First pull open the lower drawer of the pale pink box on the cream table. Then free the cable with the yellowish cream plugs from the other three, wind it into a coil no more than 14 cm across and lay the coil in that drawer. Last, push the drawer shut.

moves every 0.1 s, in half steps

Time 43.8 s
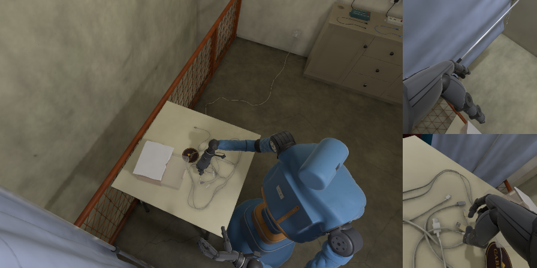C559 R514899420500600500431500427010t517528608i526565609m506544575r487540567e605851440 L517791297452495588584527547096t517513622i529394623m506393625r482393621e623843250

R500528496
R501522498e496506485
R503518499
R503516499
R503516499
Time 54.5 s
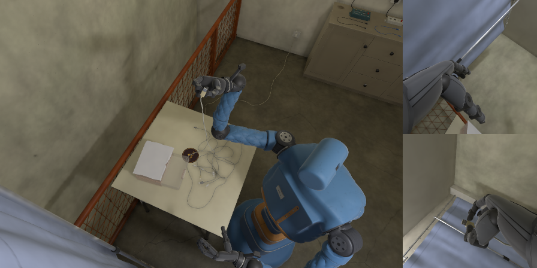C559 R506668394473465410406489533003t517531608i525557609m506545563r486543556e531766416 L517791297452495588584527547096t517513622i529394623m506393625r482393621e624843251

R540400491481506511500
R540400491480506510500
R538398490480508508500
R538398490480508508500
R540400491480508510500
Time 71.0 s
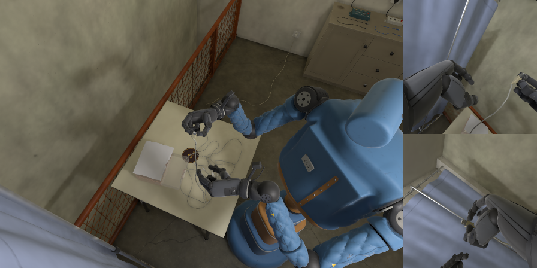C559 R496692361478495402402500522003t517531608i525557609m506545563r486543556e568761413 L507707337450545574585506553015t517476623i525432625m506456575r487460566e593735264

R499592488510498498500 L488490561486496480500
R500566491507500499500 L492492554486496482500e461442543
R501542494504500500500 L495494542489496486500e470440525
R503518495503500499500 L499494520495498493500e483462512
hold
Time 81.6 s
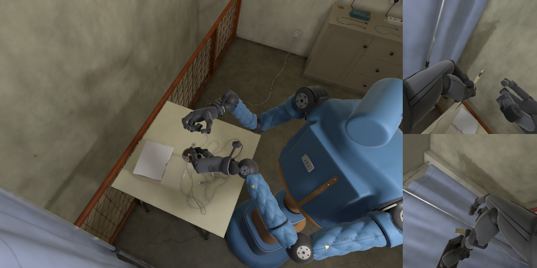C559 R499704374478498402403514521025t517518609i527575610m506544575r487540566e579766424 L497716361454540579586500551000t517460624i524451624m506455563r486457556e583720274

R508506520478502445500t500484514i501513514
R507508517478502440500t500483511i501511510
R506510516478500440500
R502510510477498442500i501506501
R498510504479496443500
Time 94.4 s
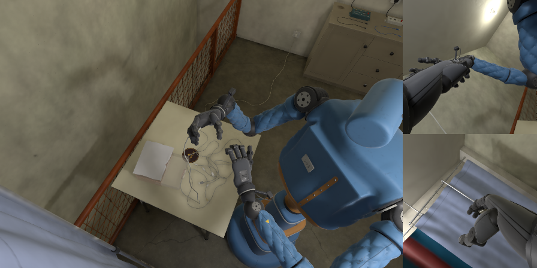C559 R509680356510480403402482493054t517511624i527582625m506583624r484580621e569761416 L536728360469558576504580441000t566405579i527419605m506415611r484421606e595720247

R535474488494514553500t500498500i500502500m500501500r500504500 L481500522481496557500
R535474488494514553500m500504501r499507500 L471498519481496557500
R535474488494512553500m500505501r499507499 L464496518479496557500
R532476489495512551500m500503501 L457494519481494557500
R532476489495512551500i500501500e501502485 L455494520481494557500e487516540
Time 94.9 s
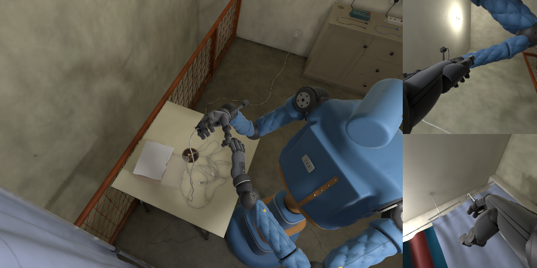C559 R518674353508479403422437507058t517510624i527583625m506585625r484586621e572764414 L526727365437545564467559426000t566405579i527419605m506415611r484421606e590721255

R535476488495512551500 L455498520479496557500
R532478489496510545500 L455496518478496558500
R524482492496508536500m500499499e494496481 L456496516480494559500
R516488494498506521500r500500501 L456498516481494557500
R508494497m500498499r500499501 L456496516483496554500
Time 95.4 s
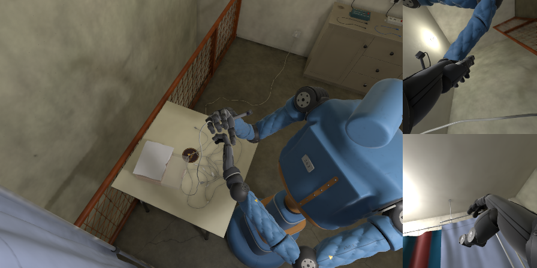C559 R524669351507478403450415515058t517510624i527584625m506585625r484586621e572764410 L511726370417515554449519416000t566405579i527419605m506415611r484421606e588726267

L466496515486496542500
Rr500499500 L478498509490496529500
L490496502495498515500
hold
hold
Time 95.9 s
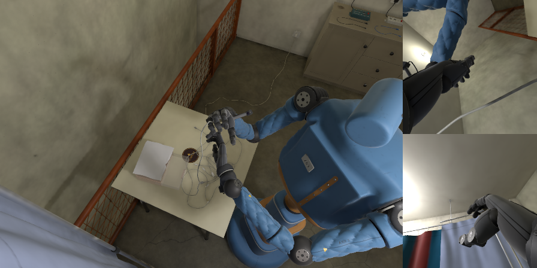C559 R524669351507479403450415515058t517509624i527584625m506584624r484585621e572764410 L505726373415500552448500415000t566405579i527419605m506415611r484421606e587730274

Rm500499501r500499500 L505498498500500500500
hold
hold
hold
hold
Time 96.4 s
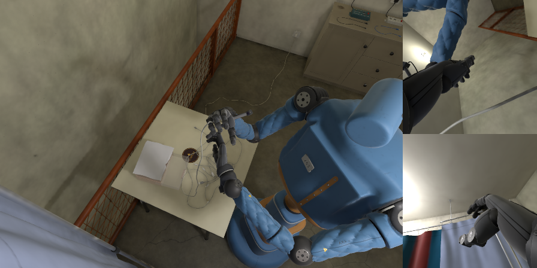C559 R524669351507479403450415515057t517509624i527584625m506584625r484584621e572764410 L505726373415500552448500415000t566405579i527419605m506415611r484421606e587730274

hold
Rr500501499
hold
Rm500500499
Rr500501500
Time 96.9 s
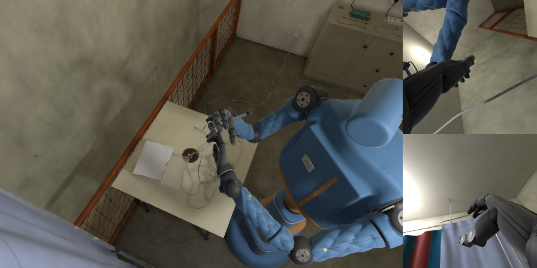C559 R524669351507479403450415515057t517509624i527584625m506584625r484584620e572764410 L505726373415500552448500415000t566405579i527419605m506415611r484421606e587730274

hold
Rm500501500
hold
Rr500501501
hold
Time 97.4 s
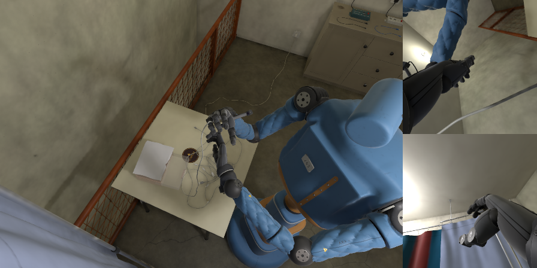C559 R524669351507479403450415515058t517509624i527584625m506585624r484585621e572764410 L505726373415500552448500415000t566405579i527419605m506415611r484421606e587730274

hold
hold
Rr500499500
hold
hold
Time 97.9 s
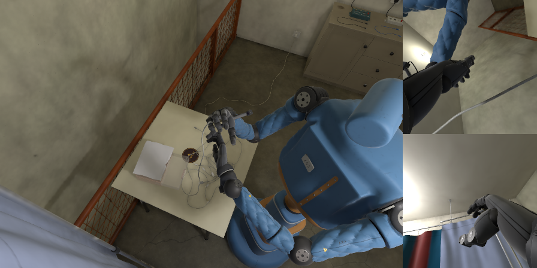C559 R524669351507479403450415515058t517509624i527584625m506585624r484584621e572764410 L505726373415500552448500415000t566405579i527419605m506415611r484421606e587730274

hold
hold
Rr500500499
hold
hold
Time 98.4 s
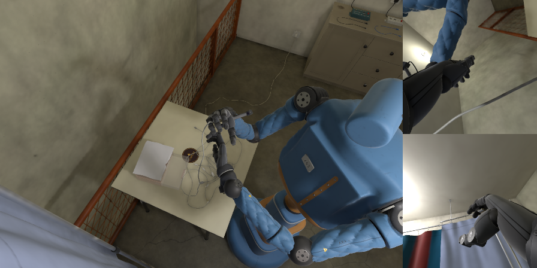C559 R524669351507479403450415515058t517509624i527584625m506585624r484584621e572764410 L505726373415500552448500415000t566405579i527419605m506415611r484421606e587730274

Rr500501500
hold
hold
hold
hold
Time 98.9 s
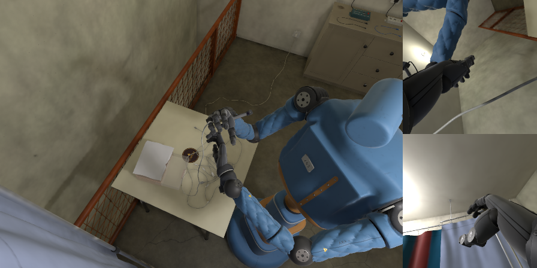C559 R524669351507479403450415515058t517509624i527584625m506585624r484584621e572764410 L505726373415500552448500415000t566405579i527419605m506415611r484421606e587730274

hold
hold
hold
Rr500501501
L502496492e497494496
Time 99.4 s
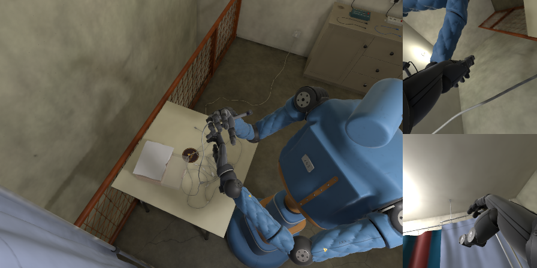C559 R524669351507479403450415515058t517509624i527584625m506585624r484584621e572764410 L505726373415500552448500415000t566405579i527419605m506415611r484421606e587730274

L494496479e498490490
L489496468e499492488
L486496464
Rr500500499 L485496462
L484496463
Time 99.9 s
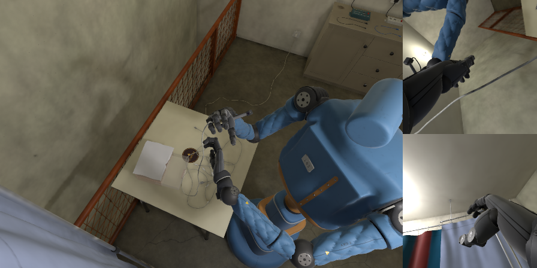C559 R524669351507479403450415515058t517509624i527584625m506585624r484585621e572764410 L501726365415500552448500415000t566405579i527419605m506415611r484421606e587728270

L484498463
L486498464
L486496464
L486496464
L490496471i499511494m500513493r501512493
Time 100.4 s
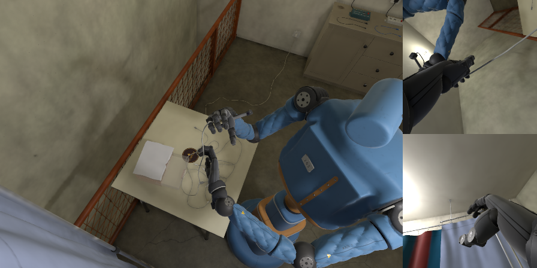C559 R524669351507479403450415515058t517509624i527584625m506585624r484584621e572764410 L496726356415500552448500415000t566405579i527419605m506415611r484421606e588728269

L498496486i498522484m500524482r502523482
L502496496i499522479m500525477r502523477
Li500503498m500503498r500502498
Lt498499500i500502498m500502498r500501498
Rr500500501 Lt497498500i500502497m500502497r500502498
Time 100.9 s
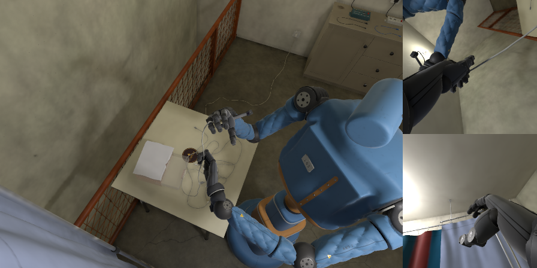C559 R524669351507479403450415515058t517509624i527584625m506585624r484584621e572764410 L495726354415500552448500415000t566405579i526439591m506437596r486442590e588728268

Lt495498499i500503496m500503496r500503497
Lt495498499i500503496m500503496r500502497
Li500502497m500503496r500502497
Lt496499499m500502497
Rr500500499 Li500501498m500502497r500501498
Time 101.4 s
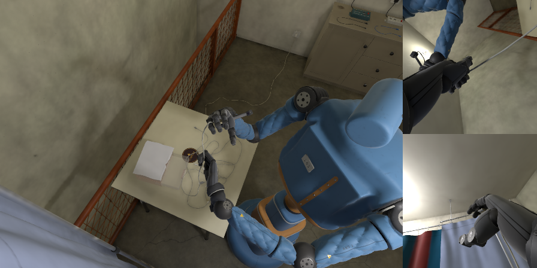C559 R524669351507479403450415515058t517509624i527584625m506585624r484584622e572764410 L495726354415500552448500415000t559402578i525444584m506443587r486447584e588728268

Lt498499500i500501498r500501498
Lt499499500
Lm500501499
L506498496i500501499
L507498495
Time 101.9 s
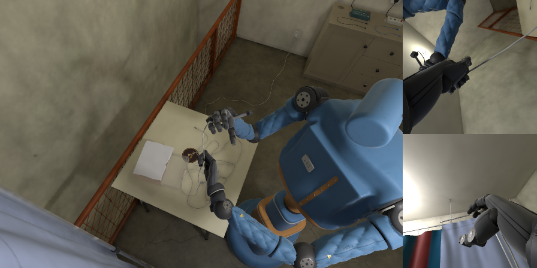C559 R524669351507479403450415515058t517509624i527584625m506585624r484584621e572764410 L495726354415500552448500415000t557401577i525445582m506445585r486448582e588728268

Rr500501500 L507496495
L507496495t501501500
R496498498 L510496494t503501501
R481502497502504501500 L510498494t504501501
R460508496504510502500 L510498494t504501501
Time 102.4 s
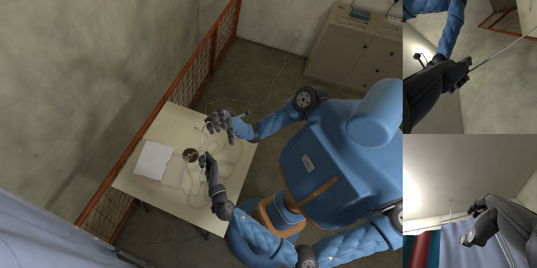C559 R522670351506479402451414515058t517509624i527584625m506585624r484584621e571763409 L497726353415500552448500415000t560402578i525446581m506445585r486448582e589728266

R437516496508516502500e479486503 L509498491t503501500
R419524496512520503500e473482505 L509496491t503502500
R404534500513524504500r500501501 L510496494
R394544504518524504500 L509496495
R387556507522524504500 L507498495t501501501
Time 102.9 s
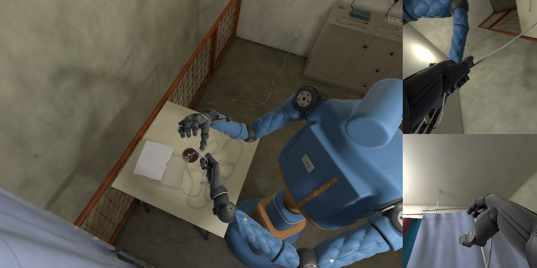C559 R497679350488490401456411514058t517509624i527584625m506585624r484585622e565759408 L498726351415500552448500415000t564404578i525446581m506445585r486448582e590729264

R387564512527524504500 L506498496t501501501
R394572517531522504500 L506498496
R405574521531520504500r500500499 Lt501500500
R423572525530516503500
R447566523530510502500 L507496499
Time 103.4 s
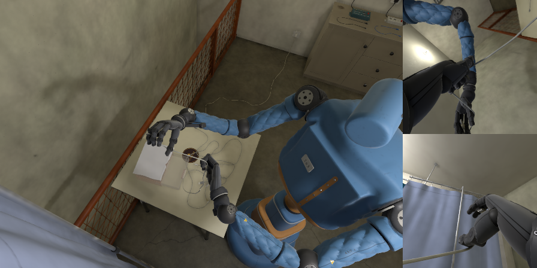C559 R470698355471513405461408500058t518509624i527584625m506585624r484584621e556751410 L498726350415500552448500415000t565405579i525446581m506445585r486448582e590729263

R472558520527506500500t499500499
R492546516522504500500
R501536512517502502500
R503522508511502501500t498499500r500502500
hold
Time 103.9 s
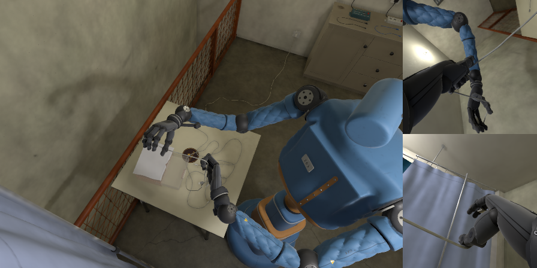C559 R463713360467532411461410482057t518510623i527584625m506585624r484583621e556750415 L498726350415500552448500415000t565404579i525446581m506445585r486448582e590729263

R504500497502500501500
Rt498498500
hold
Rt498498500r500502500
hold
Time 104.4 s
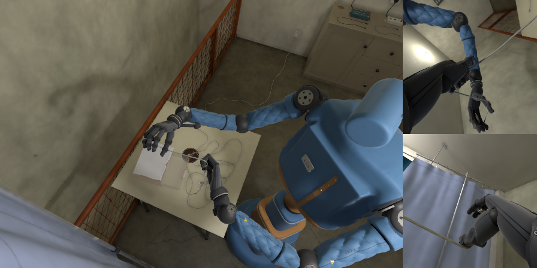C559 R463713360467532411461410482058t517509624i527584625m506585624r484584621e556750416 L498726350415500552448500415000t565404579i525446581m506445585r486448582e590729263

R504496500t498499500
hold
hold
hold
hold
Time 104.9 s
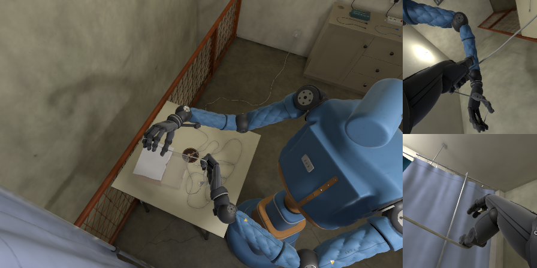C559 R463713360467532411461410482058t516509624i527584625m506585624r484584621e556750416 L498726350415500552448500415000t565404579i525446581m506445585r486448582e590729263

hold
hold
hold
hold
R505498498502500501500
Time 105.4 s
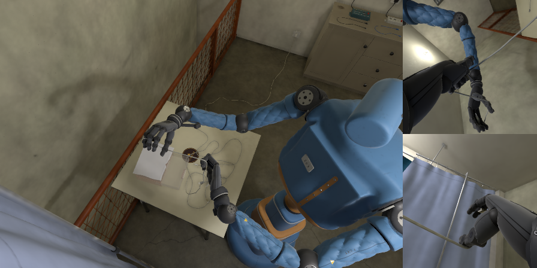C559 R463713360467532411461410482058t516509624i527584625m506585624r484584621e556750416 L498726350415500552448500415000t565404579i525446581m506445585r486448582e590729263

R505508503506500501500
R505524509512498499500
R507540517518498500500m500499500
R513554524525496499500
R523564531530492497500
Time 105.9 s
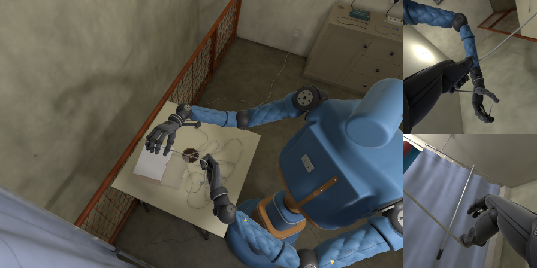C559 R465724364469547417460415467057t518510624i527584625m506584624r484584621e557751421 L498726350415500552448500415000t565404579i525446581m506445585r486447583e590729263

R533574538533490496500t497499499
R548578543535484493500
R560578545536478491500t496497499
R573568547535474488500
R584560546531470486500t496495500m500500501r500501501e523488562
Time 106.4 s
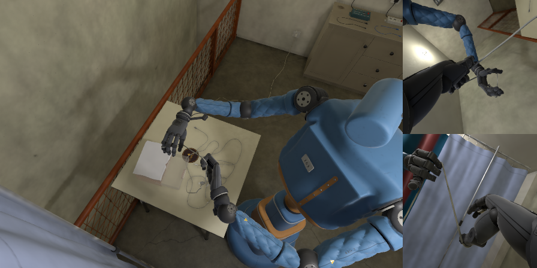C559 R480745377488572432461433436055t517512623i527584625m506584624r484585621e564751436 L498726351415500552448500415000t565404579i525446581m506445585r486447583e590729263

R594546544524468483500
R601534543519466478500t497495500
R608518539515464478500t497494499r500501500
R609506536510462476500
R612492530504462473500t496490499r500500499
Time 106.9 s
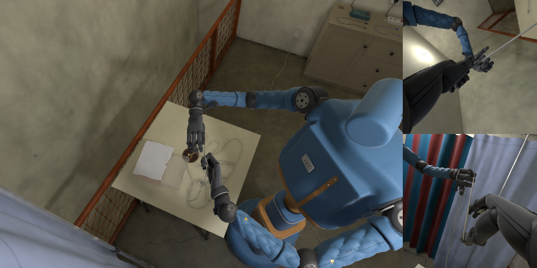C559 R508751387522580444473450418052t517516623i527584625m506585625r484585622e571748450 L499727352415500552448499415000t565404579i525446581m506445585r486445584e590729263

R610478525498464472500t496488499m500499499 Lr500501499
R608464521493466472500t497486499 Lr500501499
R606452516487466471500t498484499 Lt499499500r500501499
R598440508481470471500t498483499 Lt498499500r500501499
R590428502476474472500t498482499 Lt497499499r500501499
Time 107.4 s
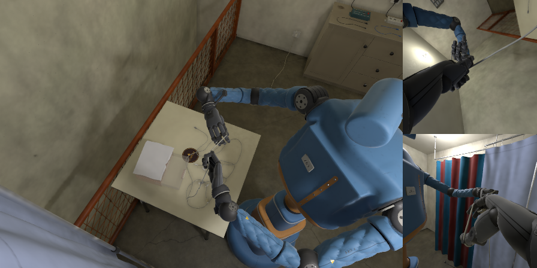C559 R535738390556564448482448417052t516514624i527582625m506584624r484584621e577748456 L500726352415500553447498415000t564404579i525446581m506445585r485439587e590729263

R581416493471476473500t498482499e516512499 Li500500499m500500499r500502499
R570406485467482473500t499485498i500503500e511514492 Lt496498499r500501499
R553400477464488473500t502500500i500497500m500498500r500497500 Lt496498499r500501499
R540396473463494475500t503513500i499493499m500496500r501494500 Lr501507495
R525392468462500477500t503524498i499488498m500493499
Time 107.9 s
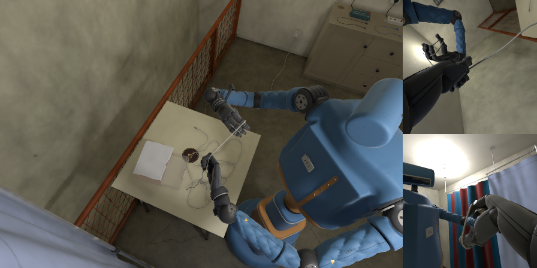C559 R549714386573535441478431431053t516510624i526578625m506582624r484580621e580752453 L498726350415500552448500415000t559401578i525446580m506445584r486443584e590729263

R511392463461504479500t502521497i499489498m500493499r500496500
R496394458460510481500t501511498i499492499m500492499r501492500 Lt501501501
R483398454462516482500t500502500i500495500m500493500r501490500e472528424 Lt503501501
R467404453465522485500t499497501m500495501r501491500e468522420
R455412451467526486500t499496501i500499501m500496501r501493500e465510430 Lt503501500
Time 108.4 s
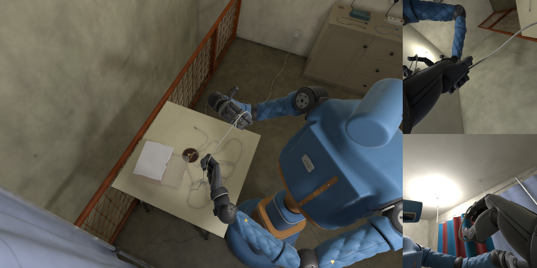C559 R543683373567497426457417464023t518527622i525565623m506570624r486567621e574759437 L498726350415500552448500415000t562402579i525446580m506445584r486448581e590729263

R442422450469530490500i500499501r500495500 Lt502501500
R432430451475534492500t500498501m500498500r500496500 Lt502501500
R421442452478538494500m500498500r500497500 Lt502501501
R414456453482542496500i500499500
R406470456489544499500m500498500r500498500 Lt501501500
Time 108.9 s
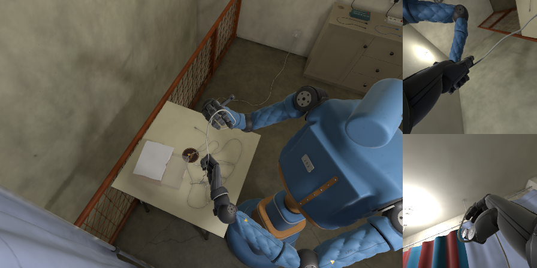C559 R521668360539477411446416498024t517525623i525564624m506567624r486561621e564757421 L498726350415500552448500415000t565404579i525446580m506445584r486448581e590729263

R401484461496544500500i500499500r500498500e468480460
R399498466499544502500e473480464 Lt501501500
R399512471505544504500r500499500e476480466
R400528476511544505500i500499500
R402542481515542505500
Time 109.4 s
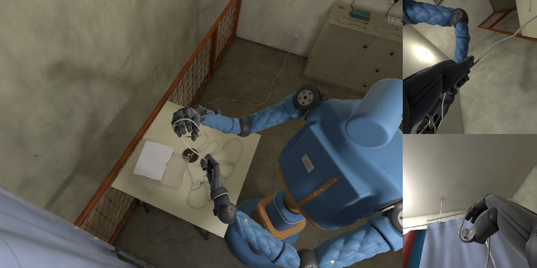C559 R491671352502481402452414516023t517524623i525563624m506565624r486559621e557752411 L498726350415500552448500415000t565405579i525446580m506445584r486448581e590729263

R410554489522538506500
R417564497526534506500m500499500r500499500
R426576506531530504500t499497500i501509500m500507500r499511500
R437584511536526504500t499492500i501515500m500515500r498520499
R451590518538522505500t500486500i502518500m500517500r497528499
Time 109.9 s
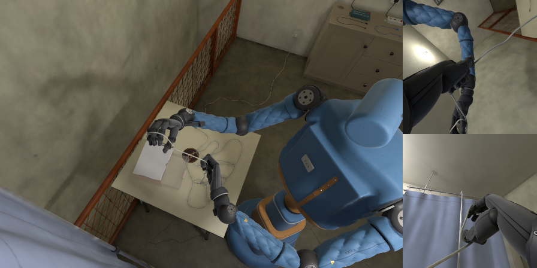C559 R468693353474508404460408503036t517522623i526574624m506575624r485570620e554749411 L498726350415500552448500415000t565405579i525446580m506445584r486448581e590729263

R462594524540518504500t500484500i501515500m500512500r498525499e499494539
R478592527539510501500t501483500i501511500m500508500r498525498e500494545
R490586529538506501500t501481499i501508500m500505500r498524497e504496542
R500574527533502501500t501479499r498523497e504496538
R506562525527498500500t501476499r498522497e504494533
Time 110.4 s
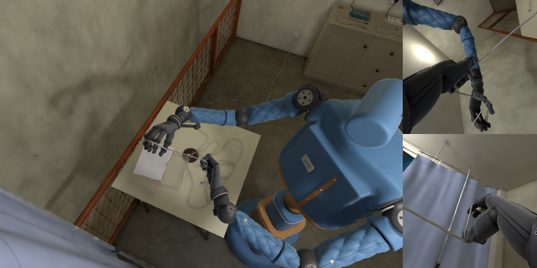C559 R463718361467538413461411476047t516521623i527585625m506586624r484581620e556749423 L498726350415500552448500415000t565405579i525446580m506445584r486448582e590729263

R508546520521498499500t502473499m500501501
R509530513514498498500t502471498r498522498
R510514507509498500500t503470497
R506502501t503469496m500499500r498522498
Rt504469496
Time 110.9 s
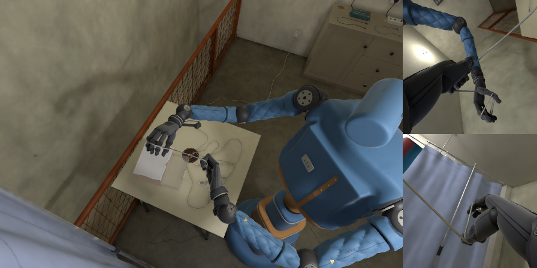C559 R464725364468546417460414467052t515516624i527584625m506586625r484583621e557748428 L498726351415500552448500415000t565405579i525446580m506445584r486448582e590729263

Rt505469495r498521497
Rt505472495m500499500
Rt506474496
Rt506478496r498522496
Rt507481496m500500499
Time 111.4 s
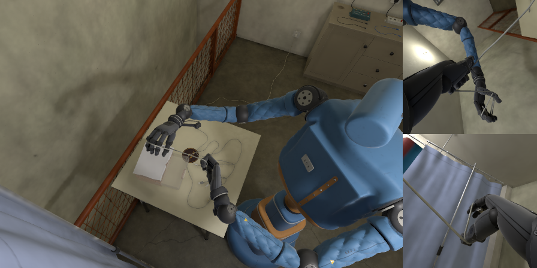C559 R464725364468546417460414467051t517516624i527584625m506584625r484583621e557748427 L498726350415500552448500415000t565405579i525446580m506445584r486448582e590729263

Rt507481496
Rt506480497
hold
Ri500503500r498522496
R505496498
